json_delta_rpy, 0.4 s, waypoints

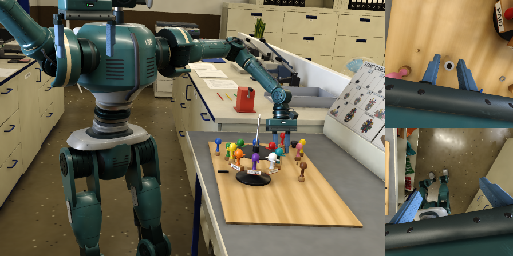R 389 -269 480, 0 0 -100, 0 -100 0, 110. L 325 541 68, 27 -15 -95, -50 -86 0, 32. Base. Camera 1334 -678 621, -75 58 -30, 60 80 5

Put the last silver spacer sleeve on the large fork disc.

{"right": {"position": {"x": -0.1, "y": -0.1, "z": 0.0}}, "left": {"position": {"x": 0.0, "y": 0.2, "z": -0.1}, "rotation": {"roll": 0.0, "pitch": 0.0, "yaw": -0.3}, "grip": 0.00}, "base": {"forward": -0.1, "left": 0.0, "turn_left": 0.0}}
